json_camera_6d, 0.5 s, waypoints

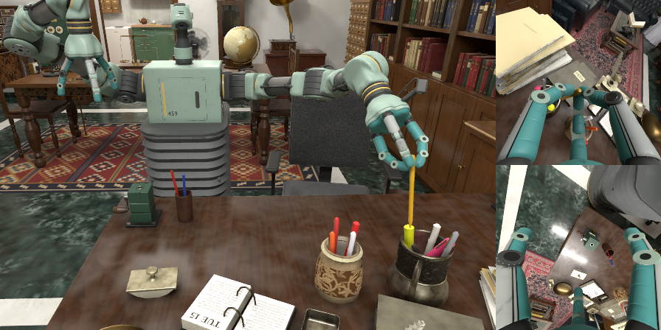R -429 -204 985, 0 91 42, 100 -1 2, 142, tips 0 -82 147, 71 41 147, -71 41 147. L 308 -6 686, 19 85 -49, -49 -35 -80, 5, tips 0 8 146, 13 -8 147, -7 -4 146. Camera 607, 0 -91 -42
{"right": {"position": [-0.429, -0.204, 0.985], "rotation": [-0.024, -0.418, 0.908, 1.000, -0.011, 0.021], "gripper": 0.142, "thumb": [0.000, -0.082, 0.147], "index": [0.071, 0.041, 0.147], "middle": [-0.071, 0.041, 0.147]}, "left": {"position": [0.308, -0.006, 0.686], "rotation": [0.848, -0.392, -0.355, -0.494, -0.345, -0.798], "gripper": 0.005, "thumb": [0.000, 0.008, 0.146], "index": [0.013, -0.008, 0.147], "middle": [-0.007, -0.004, 0.146]}}

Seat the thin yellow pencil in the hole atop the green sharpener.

{"right": {"position": [-0.436, -0.123, 0.998], "rotation": [-0.025, -0.418, 0.908, 0.914, -0.378, -0.148], "gripper": 0.142, "thumb": [0.000, -0.082, 0.147], "index": [0.071, 0.041, 0.147], "middle": [-0.071, 0.041, 0.147]}, "left": {"position": [0.144, -0.039, 0.750], "rotation": [0.715, -0.231, -0.660, -0.686, -0.416, -0.597], "gripper": 0.000, "thumb": [0.000, 0.005, 0.145], "index": [0.007, -0.003, 0.143], "middle": [-0.004, -0.004, 0.145]}}
